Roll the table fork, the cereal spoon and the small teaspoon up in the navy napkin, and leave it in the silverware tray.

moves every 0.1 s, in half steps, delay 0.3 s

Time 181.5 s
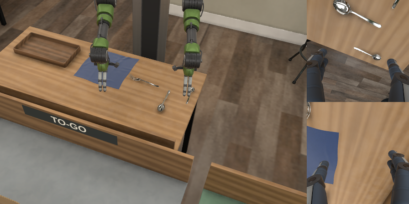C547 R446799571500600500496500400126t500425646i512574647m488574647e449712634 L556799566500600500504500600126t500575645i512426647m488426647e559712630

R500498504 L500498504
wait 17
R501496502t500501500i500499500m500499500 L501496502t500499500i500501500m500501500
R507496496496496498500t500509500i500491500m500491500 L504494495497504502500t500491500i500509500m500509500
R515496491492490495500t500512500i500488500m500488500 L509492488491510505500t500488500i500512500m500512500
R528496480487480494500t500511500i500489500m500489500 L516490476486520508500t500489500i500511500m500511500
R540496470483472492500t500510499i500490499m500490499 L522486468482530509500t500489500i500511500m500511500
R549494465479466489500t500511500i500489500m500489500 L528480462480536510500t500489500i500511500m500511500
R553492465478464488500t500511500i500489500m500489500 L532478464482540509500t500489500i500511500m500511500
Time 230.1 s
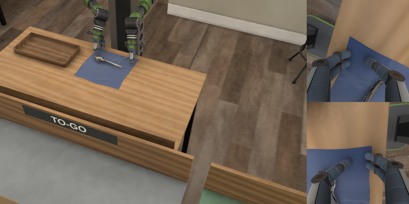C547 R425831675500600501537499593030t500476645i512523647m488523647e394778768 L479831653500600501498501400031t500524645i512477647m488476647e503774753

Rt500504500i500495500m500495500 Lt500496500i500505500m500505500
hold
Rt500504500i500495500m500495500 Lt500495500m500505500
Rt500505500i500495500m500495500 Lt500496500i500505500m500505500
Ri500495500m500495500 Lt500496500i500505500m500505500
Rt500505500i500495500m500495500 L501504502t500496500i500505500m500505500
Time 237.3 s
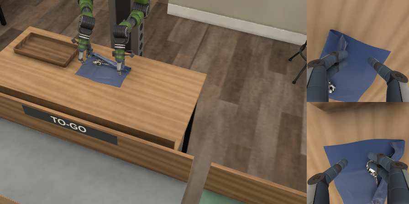C547 R410821637501600501538498592044t500469646i512530647m488530647e400772735 L464821616500600502492502400043t500530645i512470646m488470646e491777711

R497542497 L497540499
R498528501 L499526503
R499518503 L499518503
R499510503 L501510502
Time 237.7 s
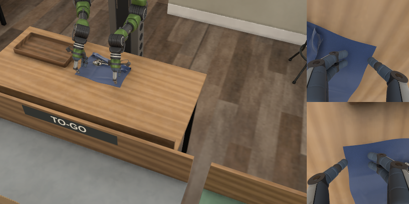C547 R404826623501600503537497593044t500469646i512530647m488530647e399767724 L459826603500600503491503400043t500530645i512470646m488470646e487774701

Lt500501500
hold
hold
Rt500505500i500495500m500495500 Lt500496500i500504500m500505500
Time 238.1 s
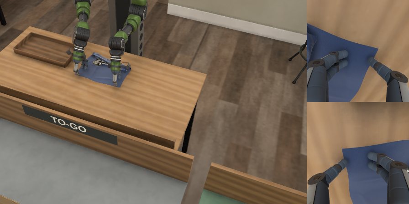C547 R404831623501600502538498593043t500470646i512530647m488530647e399767724 L459831603500600502491502400042t500529645i512470646m488470646e487774701

hold
Ri500495500m500495500 Li500504500
Rt500505500i500495500m500495500 Lt500496501i500504500m500505500
Rt500505500i500495500m500495500 Li500504500m500505500
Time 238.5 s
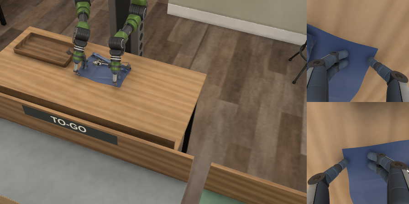C547 R403831622501600501537499593040t500471645i512528647m488528647e399767724 L459831602500600502491502400040t500529645i512472646m488472646e487774701

Rt500505500i500495500m500495500 Lt500496500i500504500
Rt500505500i500494500m500495500 Lt500495500i500504500m500505500
Rt500505500i500494500m500495500 Lt500495500i500504500m500505500
Rt500505500i500494500m500495500 Li500504500
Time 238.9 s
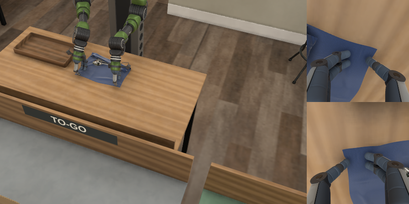C547 R403831622501600501537499593030t500475646i512523647m488522647e399767724 L459831602500600501491501400032t500525645i512476646m488477646e487774701

Rt500505500i500494500m500495500 Lt500496500i500504500m500505500
Rt500505500i500494500m500495500 Lt500496500i500504500m500505500
Rt500505500i500494500m500495500 Lt500496500i500504500
Rt500505500i500494500m500495500 Lt500496500i500504500m500505500
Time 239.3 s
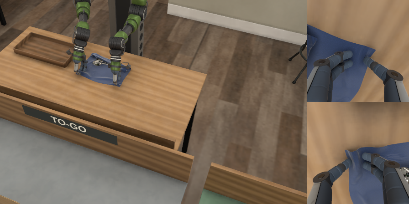C547 R403831622501600501537499593022t500479646i512518647m488517647e399767724 L459831602500600502491502400023t500521645i512480646m488482646e487774701

Rt500505500i500494500m500495500 Li500504500m500505500
Rt500505500i500494500m500495500 Lt500497500i500504500m500505500
Rt500505500i500494500m500495500 Lt500497501i500504500m500505500
Rt500505500i500494500m500495500 Lt500497501i500504500m500505500
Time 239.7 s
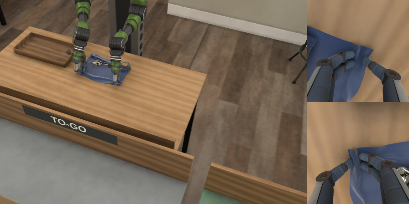C547 R404831623501600502538498593010t500484646i512511647m488511647e399767724 L459831602500600502491502400013t500516645i512485646m488487647e487774701

Rt500505500i500494500m500495500 Lt500497501i500504500m500505500
Rt500505500i500495500m500495500 Lt500496500i500504500m500505500
Rt500506500m500495500 Lt500495500i500504500m500505500
Rt500506499 Li500504500m500506500
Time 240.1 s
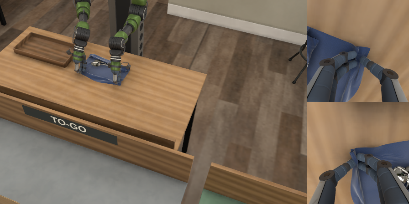C547 R404831623501600502538498593000t500489646i512505647m488506647e399767723 L459831602500600502491502400006t500513645i512489646m488492647e487774701

Rt500505498i500495498m500496498 Lt500496500i500504500
Rt500511494i500490495m500490495 Lt500496500i500505500
Rt500517491i500486493m500486493 Lt500495500i500505500m500501499
Rt500519490i500484492m500484492 Lt500495500i500505500
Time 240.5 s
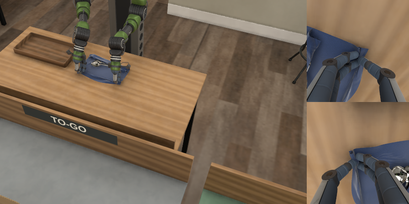C547 R404830622501600501537498593000t500491647i512504648m488504648e399767723 L459831603500600502491502400000t500508645i512494646m488497647e487774701

Lt500494500
Lt500494497i500505497m500508497
Ri500485493 Lt500488493i500511495m500513495
Lt500483490i500515493m500517493
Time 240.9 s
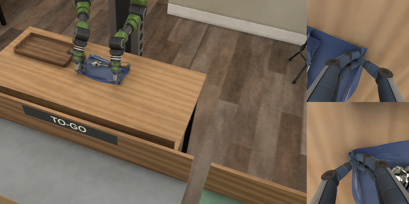C547 R404831623501600502537498593000t500492646i512503647m488503647e399767723 L459831602500600502491502400000t500506646i512496648m488496647e487774701

hold
R500502504 L502502504
R500498504 L502498504m500514493
R501486508 L503486507
R503470514 L505470513
R507458517498500501500 L505460517498500501500
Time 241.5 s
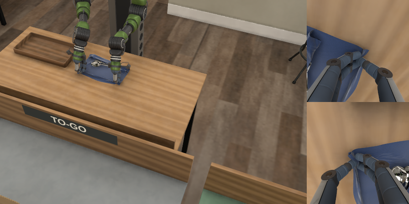C547 R404831623501600502537498593000t500492646i512502647m488503647e399767723 L459831603500600502491502400000t500504645i512498647m488499647e487774701

R507462517 L506462519
R503474514 L503472514
R501488508 Lt500485492
hold
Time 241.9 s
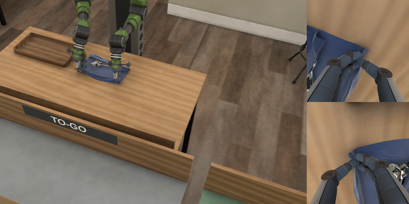C547 R404827624501600502538498593000t500492646i512502647m488503647e399768726 L459827604500600502491502400000t500503645i512499647m488499647e488775703

hold
hold
Lt500502501i500497500m500497500
hold
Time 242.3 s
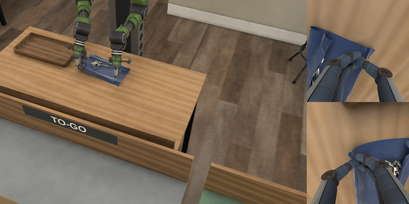C547 R405824626500600501538499593000t500492646i512502647m488503647e399768727 L460824606500600502491502400000t500503645i512499647m488499647e488775704

Li500497500m500497500
Li500499500
L499500503t500499499i500501499m500500499
Lm500501499
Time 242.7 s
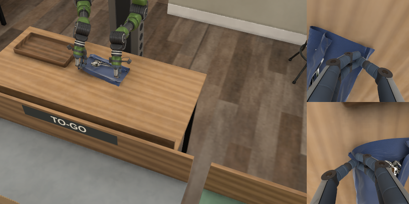C547 R405824626501600501538498593000t500492646i512502647m488503647e399768727 L460824605500600502491502400000t500505645i512497647m488498647e488775704

hold
Lt500498499i500502499m500502499
hold
L499498503
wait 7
Lt500502500i500498500m500498500
Lt500515501i500485501m500485501
Lt500520501i500477501m500477501
Lt500526500i500477500m500478500
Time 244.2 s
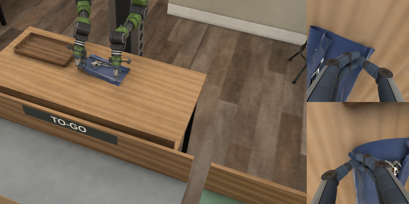C547 R405824626501600501538498593000t500492646i512502647m488503647e399768727 L460824606500600502491502400000t500505645i512496646m488496646e488775704

Lt500518500i500482500m500482500
Lm500490499
hold
hold
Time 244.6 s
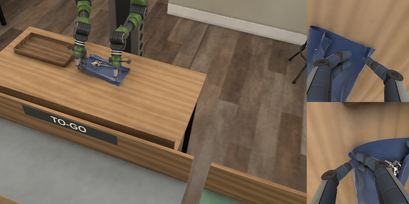C547 R405824626501600501538498593000t500492646i512502647m488503647e399768727 L460824606500600502491502400034t500526646i512476647m488476647e488775704

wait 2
L497500499
L493502492
L488514486500502500500
L486528482502502499500
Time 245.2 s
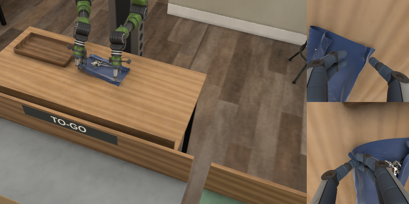C547 R405824626501600501538498593000t500492646i512502647m488503647e399768727 L460824606500600502491502400048t500533646i512468647m488468646e488775704

L488534486
L493530492
L497522499
L501514502
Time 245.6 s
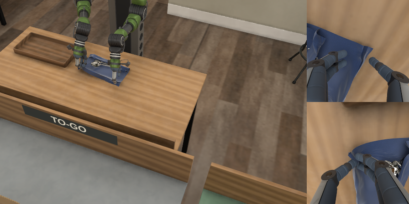C547 R405824626501600501538498593000t500492646i512502647m488503647e399768727 L458827603500600503490503401048t500533646i512468647m488468646e487774702

hold
hold
hold
L502504506t500499500i500502499m500501500
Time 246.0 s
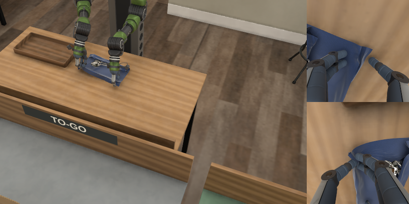C547 R405824626501600501538499593000t500492646i512502647m488503647e399768727 L457831602500600502490502401047t500532645i512468647m488468646e487774700

Lt500496500i500506499m500505500
L503504507i500505500
L502504510i500505500m500505500
L503504512t500495500i500504500m500505500
L503504512i500505500m500504500
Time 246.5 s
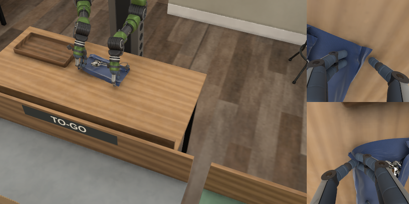C547 R405824626501600501538498593000t500492646i512502647m488503647e399768727 L457831602500600502490502401046t500532645i512469647m488469646e487774701

L505504511t500495500i500505500m500504500
Lt500495500i500505500m500504500
L504504509i500505500m500504500
L504504509t500496500i500505500m500504500
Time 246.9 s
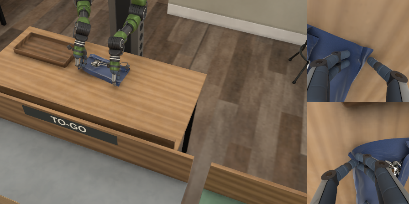C547 R405824626501600501538498593000t500492646i512502647m488503647e399768727 L457831603500600502490502401038t500529645i512475646m488475646e487774701

L505504511t500496500i500505500m500504500
Lt500496500i500505500m500504500
L502504510t500496500i500505500m500504500
L502504510t500496500i500505500m500504500
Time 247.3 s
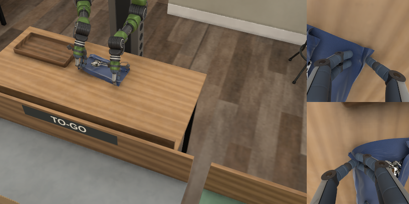C547 R405824626501600501538498593000t500492646i512502647m488503647e399768727 L458831603500600502490502401028t500526645i512481646m488480646e487775702

L503504512t500496500i500505500m500504500
Lt500496500i500505500m500504500
L504504509t500496500i500505500m500504500
Lt500496500i500505500m500504500
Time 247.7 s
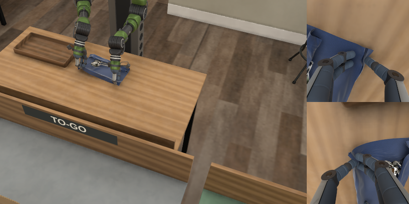C547 R405824626501600501538498593000t500492646i512502647m488503647e399768727 L458831604500600502490502401020t500523645i512487647m488484646e488775703

Lt500496500i500505500m500504500
Lt500496500i500505500m500505500
Lt500496500i500505500m500505500
Lt500496500i500505500m500505500
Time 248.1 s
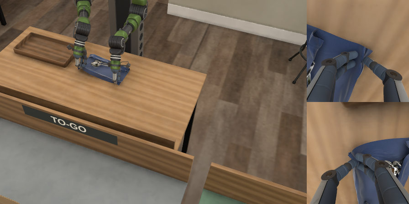C547 R405824626501600501538498593000t500492646i512502647m488503647e399768727 L458831605500600502490502401013t500520645i512491647m488488646e488775703

L502500504t500496500i500504500m500505500
L502492506t500496500m500505500
L503478507500500500500t500496500m500505500
L501464508t500495500
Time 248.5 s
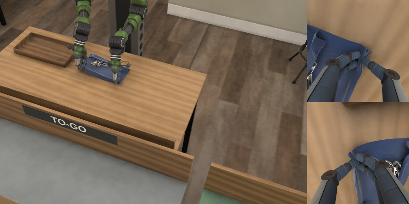C547 R405824626501600501538498593000t500492646i512502647m488503647e399768727 L458831605500600502490502401004t500516645i512496647m488493647e488775703

L502460510497500499500t500495500
L502466510t500494499
L503478507t500493499
Lt500494497i500506497m500506497
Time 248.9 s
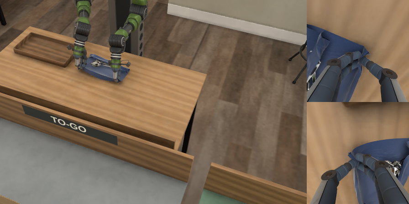C547 R405824625501600502538498593000t500492646i512502647m488503647e399768727 L459828606500600502490502401000t500512646i512498647m488497647e488775704

Lt500486493i500512494m500512494
Lt500479488i500518490m500518490
Lt500478488i500519490m500519490
hold
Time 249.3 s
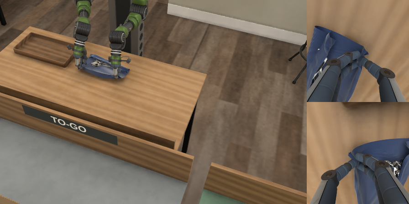C547 R405824626501600501538498593000t500492646i512502647m488503647e399768727 L459824607501600502490502401000t500510647i512497648m488497648e488776705

hold
R502490510498500501500 L500492506
R505478517 L503484512498500501500
R512462530 L508470525
R517450543498500501500 L513458536496498502500
R522444554 L516452545
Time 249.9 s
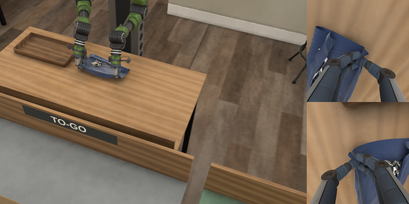C547 R405823626500600501538499593000t500492646i512502647m488503647e399769727 L459823607501600502490502401000t500509645i512498647m488498647e488776705

R522446560 L519452551
R524452564 L521458556
R525458567 L522464560
R527466571 L524472564502498499500
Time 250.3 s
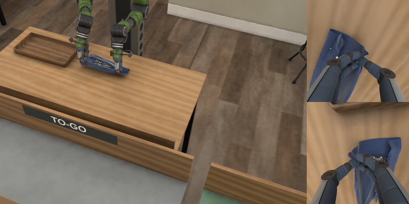C547 R408814633500600500538500593000t500492646i512502647m488503647e400771733 L462816613500600500491500400000t500509645i512498647m488498647e490777711

R530474574 L525482566
R531490576 L526494567
R532504578 L527506567500498500500
R529522575 L524520564
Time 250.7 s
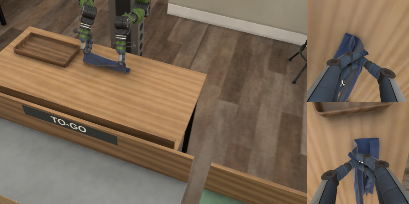C547 R413807645500600500537500593000t500492646i512502647m488503647e400774742 L466810624500600500492500400000t500509645i512498647m488498647e493778719

R527534571 L522532560500498500500
R526546563 L520542554
R524554557 L519546546500498500500
R517556547 L516548539
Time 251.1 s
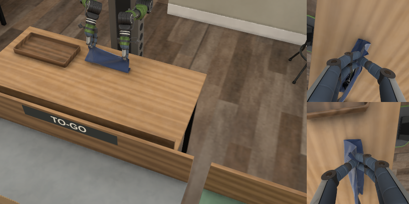C547 R418809659500600500537500593000t500492646i512502647m488503647e399777752 L470812635500600500493500400000t500509645i512498647m488498647e497778731

R513556538 L511548532499498498500
R512554530 L510546529
R511552526 L508542525
R508540520 L506532519500498500500
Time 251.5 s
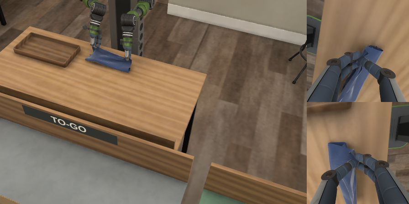C547 R422818668500600500538500593000t500492646i512502647m488503647e396778762 L474820643500600500494500400000t500509645i512498647m488498647e500777741

R505530517 L505522513
L503510507
hold
R501500502
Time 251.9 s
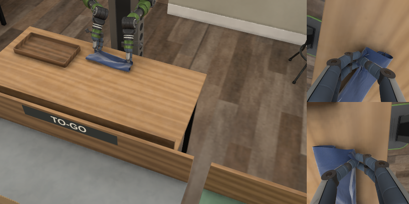C547 R424826672500600500537500593000t500492646i512502647m488503647e395778766 L475827647500600500494500400000t500509645i512498647m488498647e502776746

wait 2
R502496504 L501496508
R501496508 L503494514
R504498516 L510496524
R506502519 L513498531500498500500
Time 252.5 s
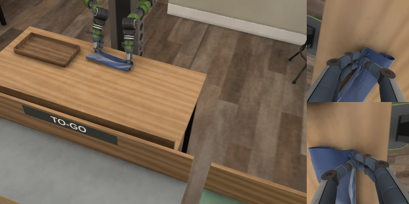C547 R425828673500600500537500593000t500492646i512502647m488503647e394778767 L475828647500600500495500400000t500509645i512498647m488498647e502776747

R508504519 L512504530
R505506513 L509506522
hold
hold
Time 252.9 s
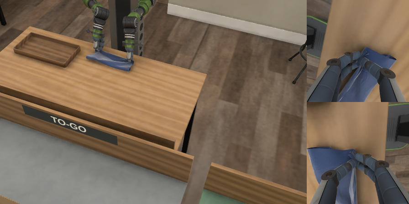C547 R425828675500600500538500593000t500492646i512502647m488503647e394778768 L476828651500600500495500400000t500509645i512498647m488498647e503775750

hold
hold
hold
hold
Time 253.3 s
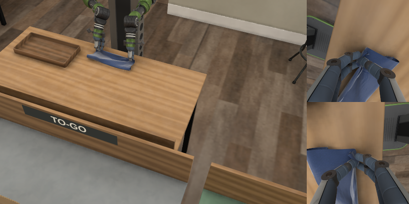C547 R426829676500600500537500593000t500492646i512502647m488503647e393778769 L478829653500600500496500400000t500509645i512498647m488498647e504774753

Rt500516492i500488494m500488494 Lt500481490i500516492m500515492
Rt500499498i500505499m500505499 Lt500498497i500497498m500497498
R501498502t500476501i500526501m500522501 Lt500521501i500473501m500473501
Rt500469501i500539500m500536500 L499498503t500529501i500467500m500467500
Rt500469501i500536500 Lt500533501i500462500m500462500
R499498503t500480499m500524499 Li500476499m500476499
